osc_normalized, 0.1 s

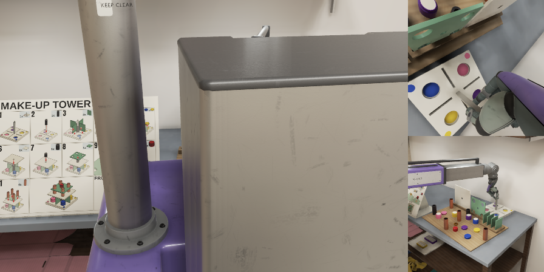R 789 -256 124, 30 -56 -78, 10 83 -55, 0, tips 20 41 119, 15 66 123, 7 33 70, -8 29 64, -17 31 56. Base. Camera -404 132 538, 91 -13 -39, -14 -99 -1

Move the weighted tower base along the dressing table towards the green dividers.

[-0.007, -0.026, 0.006, 0.000, 0.000, 0.000, 1.00, 0.000, 0.000, 0.000, 0.000, 0.000, 0.000, 0.000, 0.000, 0.000, 0.000, 0.000, 0.000, 0.000, 0.000, 0.000, 0.000, 0.000, 0.000]
